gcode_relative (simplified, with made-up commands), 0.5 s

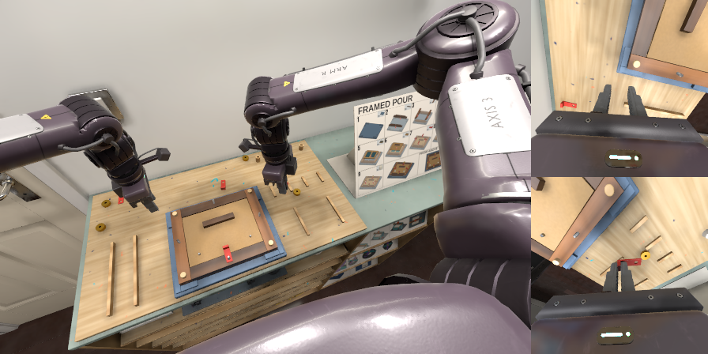R 458 -204 114, -14 -15 -98, 78 -63 -1, 5. L 542 154 110, 2 -1 -100, -99 -14 -2, 28. Base. Camera 128 -26 633, 58 -22 -78, -35 -94 0

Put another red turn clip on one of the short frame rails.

T1 G91 G1 X-17.2 Y102.0 Z-3.4 A-7.5 B5.4 C-44.0 S0.3
T2 G91 G1 X98.6 Y90.0 Z-0.2 A-4.9 B-1.8 C55.0 S28.2
